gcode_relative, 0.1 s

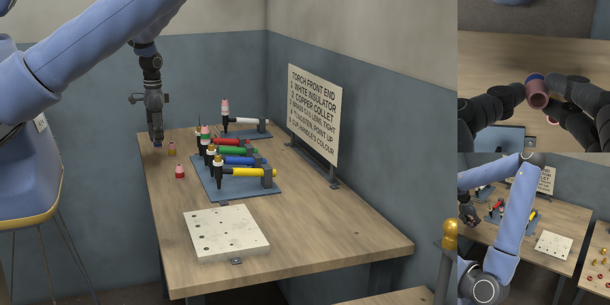R 487 173 87, 0 0 -100, 0 100 0, 16, tips 0 -19 176, 15 20 178, -15 19 178. Base. Camera 361 -1304 611, 23 90 -37, 97 -26 -2

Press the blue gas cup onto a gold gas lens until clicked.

G91 G1 X9.5 Y-15.6 Z12.8 A0.0 B0.0 C0.0 S1.0
M100 (thumb) 0.0 1.0 -0.5
M100 (middle) 0.0 -1.9 -0.6
